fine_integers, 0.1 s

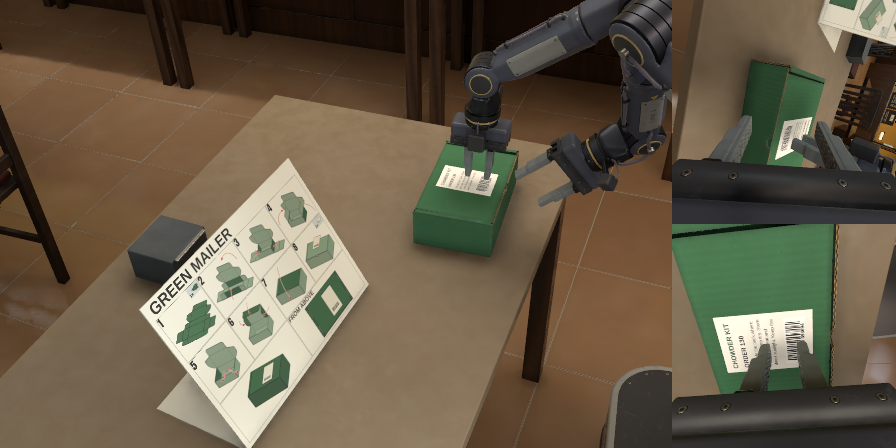R 585 -86 114, 2 0 -100, -100 4 -2, 28. L 468 -27 137, 79 13 -60, 59 11 80, 70. Base. Camera 366 1234 1093, 29 -71 -64, -94 -32 -8
58535,-8593,11365,-21603,22590,-272,2824,46834,-2674,13705,15292,18319,9074,6990,0,0,0

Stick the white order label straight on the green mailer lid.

57907,-8526,9728,-21629,22610,-234,2824,46273,-1861,13892,15319,19085,8879,6990,-15,-18,2
